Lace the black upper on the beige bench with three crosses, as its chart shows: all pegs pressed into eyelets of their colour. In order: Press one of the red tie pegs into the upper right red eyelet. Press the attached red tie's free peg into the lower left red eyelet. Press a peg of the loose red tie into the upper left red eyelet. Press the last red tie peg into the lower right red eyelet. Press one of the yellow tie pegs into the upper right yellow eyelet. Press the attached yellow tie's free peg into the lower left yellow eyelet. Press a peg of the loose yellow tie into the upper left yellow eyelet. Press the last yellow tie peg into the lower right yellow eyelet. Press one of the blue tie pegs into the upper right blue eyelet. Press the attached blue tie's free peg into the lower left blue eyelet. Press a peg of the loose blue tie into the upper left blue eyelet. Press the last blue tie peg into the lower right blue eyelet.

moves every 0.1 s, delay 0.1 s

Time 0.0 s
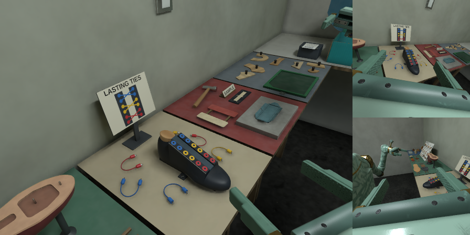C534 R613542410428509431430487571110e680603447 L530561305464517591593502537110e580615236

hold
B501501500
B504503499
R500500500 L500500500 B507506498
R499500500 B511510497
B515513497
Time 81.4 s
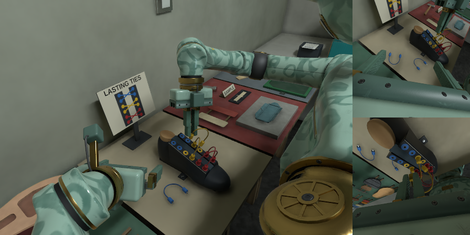C534 R507604382497593464591517537009e567574437 L474591341515554583598500482110e481558225

hold
hold
hold
R500502500
R500505500
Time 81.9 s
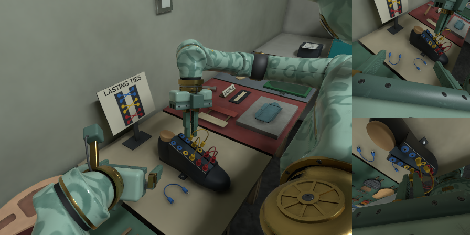C534 R507605383497593464591517537009e568575437 L474591341515554583598500482110e481558225

R500507500
R499507500
R498507498
R497507494
R497505490500500501500
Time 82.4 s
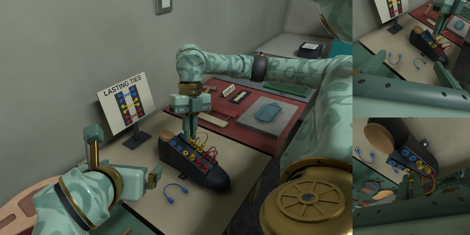C534 R506608382497593464591517537009e568576436 L474591341515554583598500482110e481558225

R497504489e494508493
R497504492
R498504495
R499503498
hold
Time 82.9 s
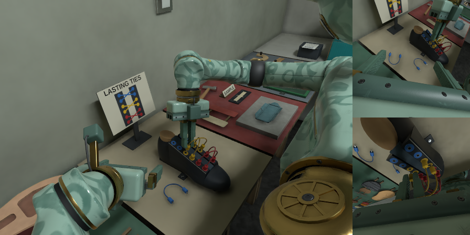C534 R505611378497593464591518537009e565579434 L474591341515554583598500482110e481558225

hold
R500499500
hold
R500501500
R499504501500500501500
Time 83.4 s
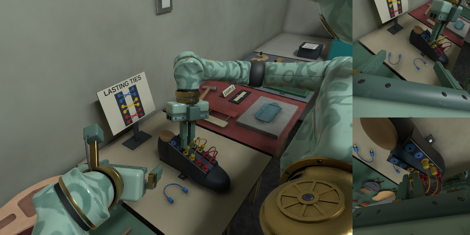C534 R504611378497593464591518537009e565580434 L474591341515554583598500482110e481558225

R499505501
R499505501
R499506501
R498508502
R497511502
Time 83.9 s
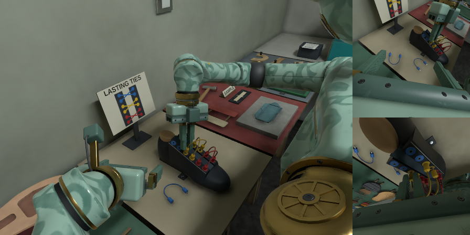C534 R504613378496593464591519537009e566581434 L474591341515554583598500482110e481558225

R497513502
R496516503
R495518503502501500500
R495518503
R496517503
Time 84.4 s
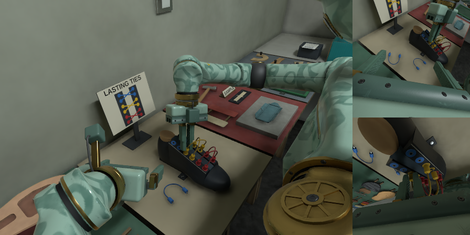C534 R504614379496593462591519538009e566581433 L475590341515554583598500482110e481558225

R497511502
R498507501
R499503500
R500499500
hold
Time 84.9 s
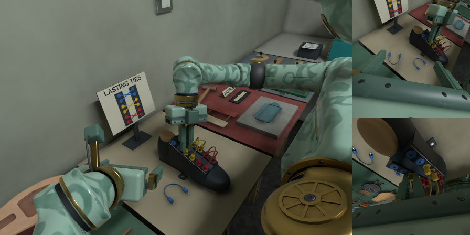C534 R504615379496593464591518537009e566581433 L474591341515554583598500482110e481558225

hold
R500498500
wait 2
R500499500
R500500500500500500510
hold
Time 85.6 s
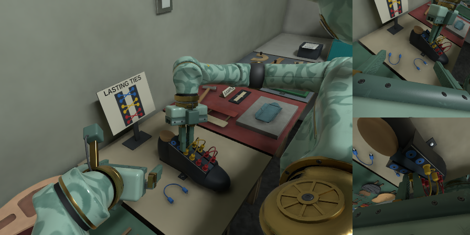C534 R504615379496593465591518537009e566581433 L474591341515554583598500482110e481558225

R500500500
hold
R501499500
R501497503501497499500
R500493507502494498500
R500488513503488496500
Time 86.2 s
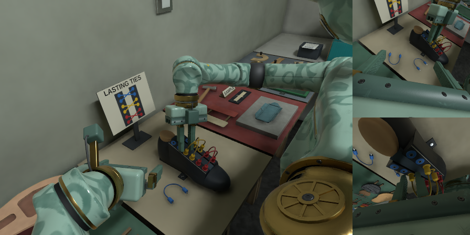C534 R504614379497594465591517539019e565580434 L474591341515554583598500482110e481558225

R500485517504482494503
R503486515506476492500
R507492510508473491500
R509496506508474492500
R510499503506478493500
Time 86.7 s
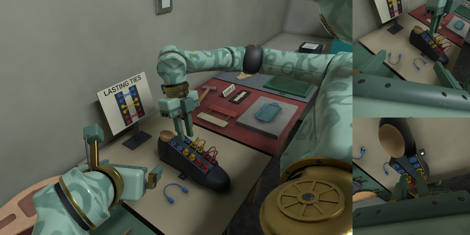C534 R505609386518595476573503568022e559564431 L474591341515554583598500483110e481558225

R513504498504485495500
R516509493502493497500
R517511492
R516511492500499500500
R513508493
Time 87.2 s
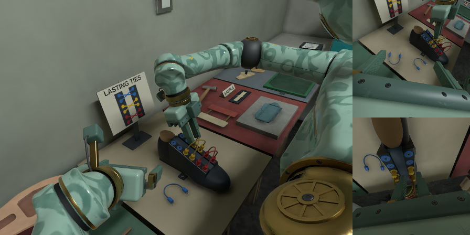C534 R511611385530595487556493583022e557560429 L474591341515554583598500482110e481558225

R510506494500500500500
R506504497
R503502499500500500477
hold
hold
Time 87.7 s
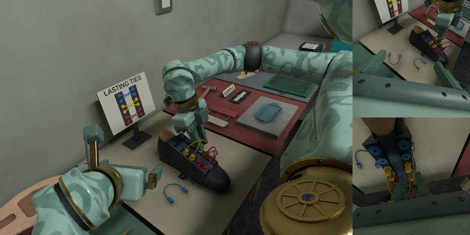C534 R516614383530595488555493583022e558563431 L474591341515554583598500482110e481558225

hold
R501499499
R501497499498502500500
R501495498496503499500
R500496499494505498500
R500497499493506498500
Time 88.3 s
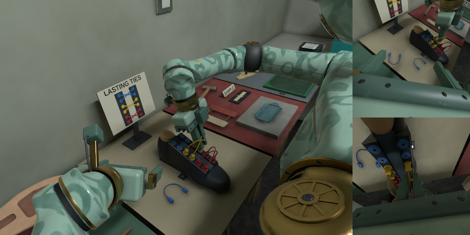C534 R516614382530594485557495582009e559564431 L474591341515554583598500482110e481558225

R500498499495505499500
hold
hold
R500499499499500499500
Re499504498
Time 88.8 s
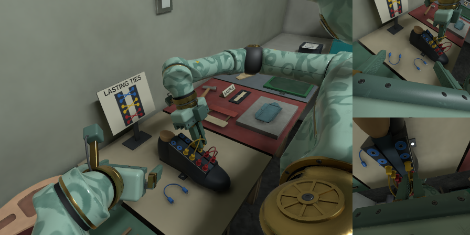C534 R516613382531592476562499578009e560566432 L474591341515554583598500482110e481558225

R500501500
R499503501
R499504501
R499505501
R499506501
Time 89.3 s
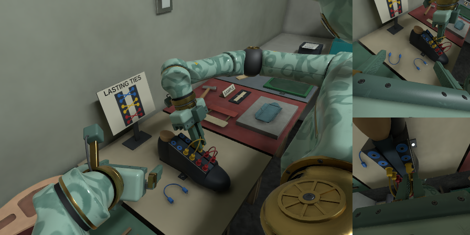C534 R515614382531592476562500578009e560568432 L474591341515554583598500482110e481558225

R498508502
R498511502
R497513502
R496515502
R496517503
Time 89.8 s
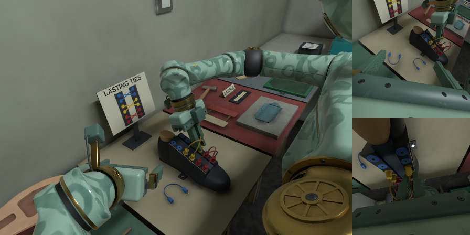C534 R515615383533591475562499578009e560568431 L474591341515554583598500482110e481558225

hold
hold
R498510501
R499506500
R499502500
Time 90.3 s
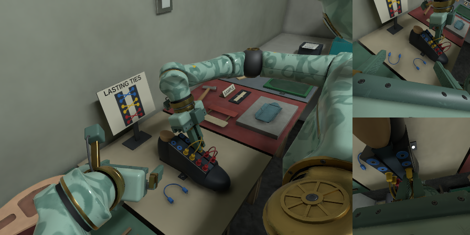C534 R515616383533591475562499579009e559569431 L474591341515554583598500482110e481558225

R500499499
hold
R500498499
hold
hold
R500499499 L500500503497499500460
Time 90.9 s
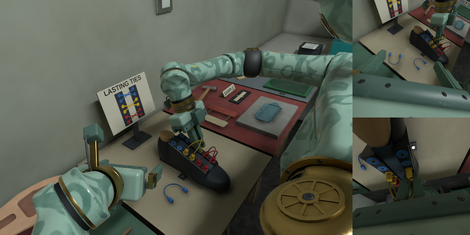C534 R515616383532592476562499578009e560569431 L474591341515554583598500482110e481558225

R500499499500500500510 L499501509494497500460
L497503518489495501460
R499499500 L495506526484492502462
R496496503 L493512535478489502500
R492490507 L492519540475487502500
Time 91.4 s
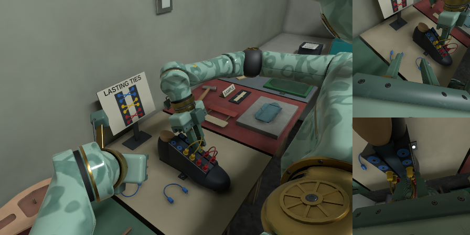C534 R515616382532592476562499579019e559568431 L473592346511563577599499487043e473564235

R486481512 L493526536478488501500
R482475515500499502500 L495531529482491501500
R489477516501496507500 L498534519488494501500
R500484518502493512500 L499536513493497500500e496508523
R512490522503489520500 L500537509497499500500
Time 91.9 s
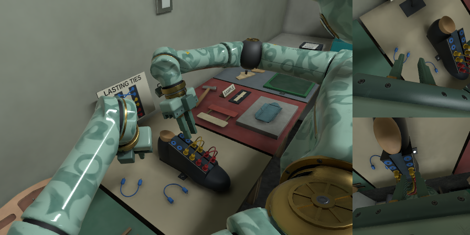C534 R508608388530592476561500579019e558560430 L470604364498587550600499506032e459570268

R519492525503486526500 L500536506
R523492526504484530500 L501535505
R525492526505482531540 L500533505
R525491526505482531540 L500527504
R525490525504482531540 L500519502
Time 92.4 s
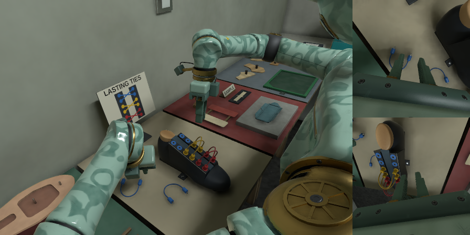C534 R517603401488598486533517593019e583562447 L469624368497589546600500508032e459578272

R526489525504482531540 L500509501
R527488524505481532540
R526488524504482532540
R526488522504482531540
R524488520504483528540
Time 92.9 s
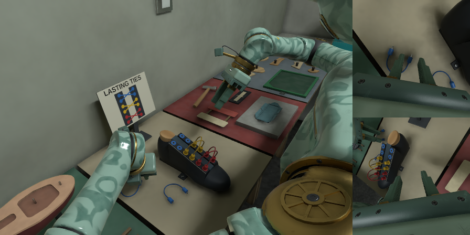C534 R530597414441579482491516598059e627570451 L469630369497589546600500508032e460581272

R521488517503486524540
R514491513502490518512
R509494509501494512500
R504497504500497506500
hold
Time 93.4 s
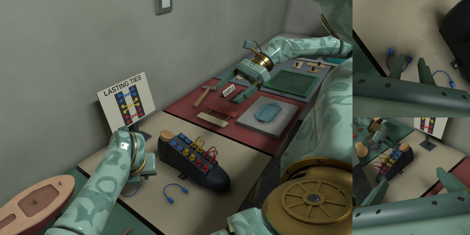C534 R540592422421554470466502594110e655562441 L469630369497589546600500508032e460580272

hold
hold
L501506500500499500494
L500512501
R500500500 L500514502
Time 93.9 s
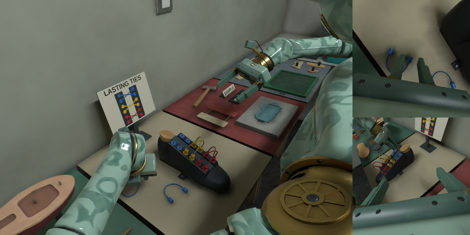C534 R540592422420552470465502594110e656562440 L469631369496589546600500508026e460581272

L500511502
L501507501
L500503501500500501474
hold
hold
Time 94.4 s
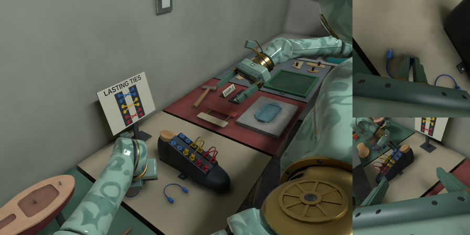C534 R540592423420552470465502594110e656562440 L469635370496589546600500508010e461583273

hold
L500499499
L500494499
L500486500
L500474501
L500464503
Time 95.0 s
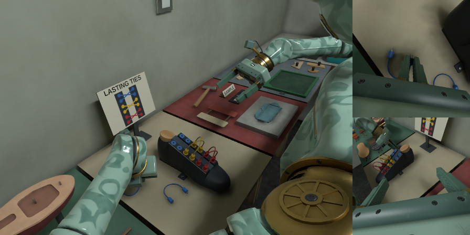C534 R540592423420552470465502594110e656562440 L469633370496589546600500509009e460582273

L500459510
L499461519500499499500
L498475526
L498492529
L498510526
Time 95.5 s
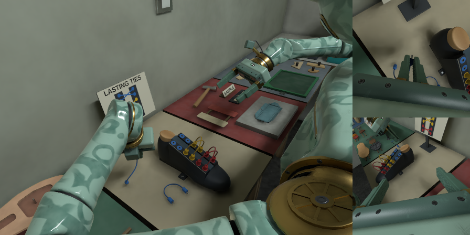C534 R540592423420552470465502594110e656562440 L468615378496589545600499509009e458575281

L500523519
L503531507
L504533497
L505529493
L504523493
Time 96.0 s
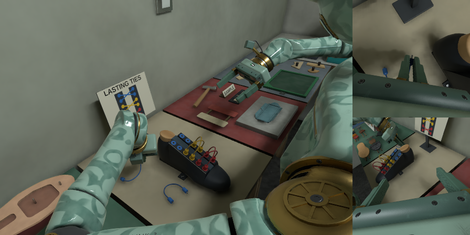C534 R540592423420552470465502594110e656562440 L469628384496589546600500509009e460581288

L503517496
L501511498
hold
L500501499500500501519
hold
